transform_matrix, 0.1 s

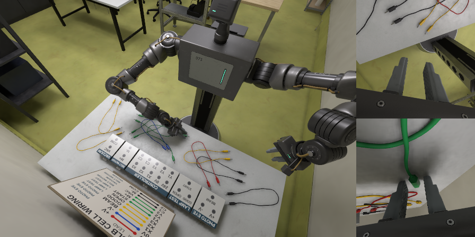R 343 -13 17, -13 69 -71, -98 -19 -1, 26. L 406 396 330, -19 -21 -96, -50 -82 28, 26. Base. Camera 787 137 946, -49 -22 -84, -45 89 3
right matrix: 0.137 -0.983 -0.125 0.343 -0.702 -0.185 0.688 -0.013 -0.699 -0.006 -0.715 0.017; gripper: 0.026
left matrix: 0.846 -0.499 -0.190 0.406 -0.531 -0.822 -0.207 0.396 -0.052 0.276 -0.960 0.330; gripper: 0.026
base: 0.000 0.000 0.000

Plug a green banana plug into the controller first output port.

right gripper: 0.000
